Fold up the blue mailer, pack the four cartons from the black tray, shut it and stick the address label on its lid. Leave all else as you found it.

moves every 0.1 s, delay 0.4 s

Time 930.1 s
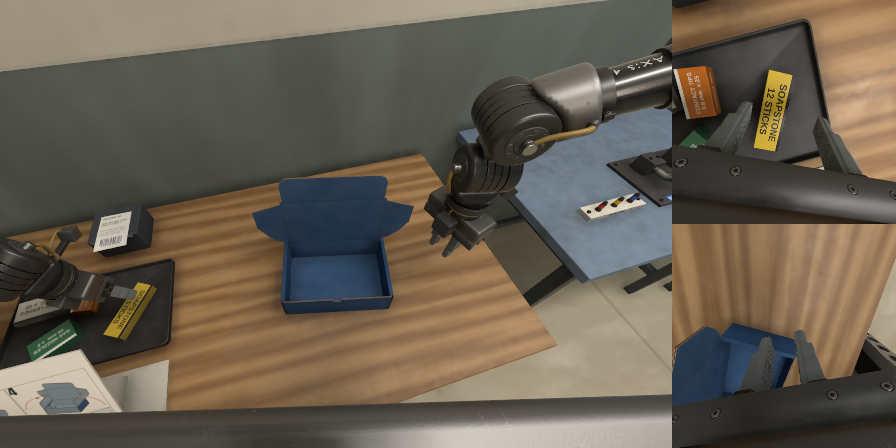C553 R555626330500600500555500417024e607526322 L380650314505597526598500480070e343553253 E498553

hold
hold
hold
hold
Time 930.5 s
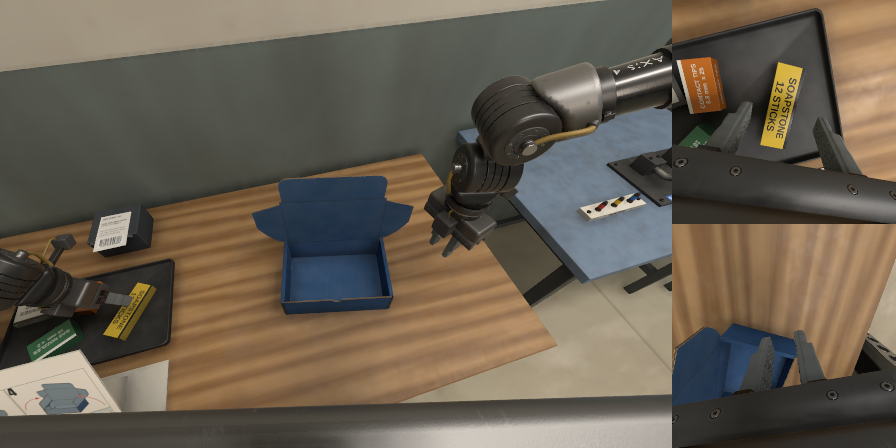C553 R554626330500600500555500417024e607526322 L378652312505597526598500481070e343553251 E498553

L500513500
L499527499500501501500e502509509
L498535497e504514512
L499534498e504514512
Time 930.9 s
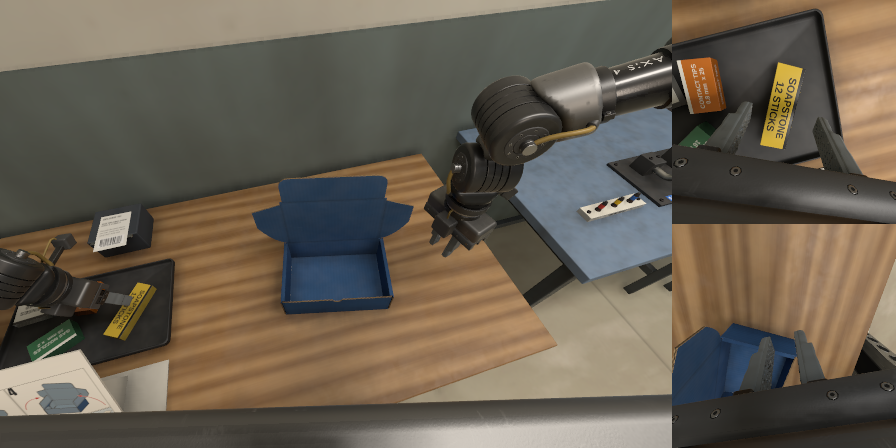C553 R555626330500600500555500417024e607526322 L378652312505597526598500481070e343553251 E498553

L500531499e504513512
R500500499 L500528500
L500518499500500500500
hold
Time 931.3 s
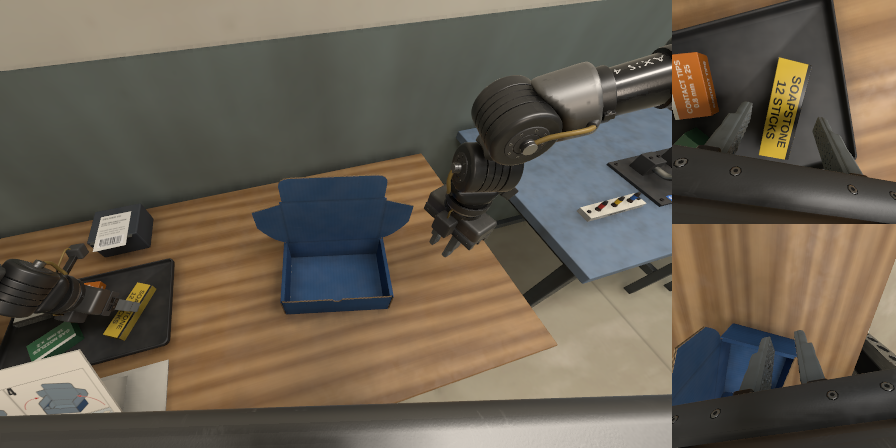C553 R555626330500600500555500417024e607526322 L378662312504597525598501480070e344556254 E498553

hold
hold
hold
L500500500500500500460
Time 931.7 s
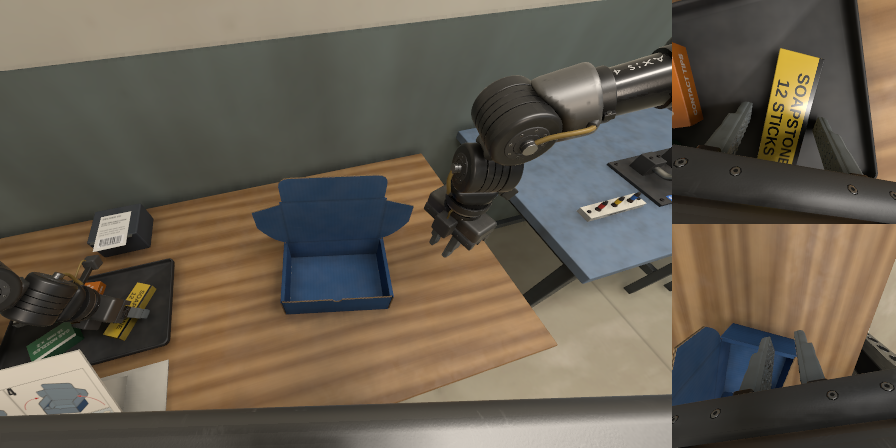C553 R554626330500600500555500417024e607526322 L378671312505597525598500480070e345561259 E498553

L500500500500500500460
L500500500500500500460
L500499500500500500460
L500499500500500500460
L500500500500500500490
